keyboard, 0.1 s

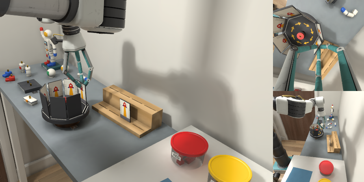R -192 448 934, 11 99 7, 76 -13 64, 6, tips 0 -11 199, 8 5 200, -6 5 200. Base. Camera 583, 2 45 89, 100 -4 0

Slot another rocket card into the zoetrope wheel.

> d14 r8 s5 i3 q1 z21 thumb 0 -2 0 index 2 2 0 middle -3 1 -1
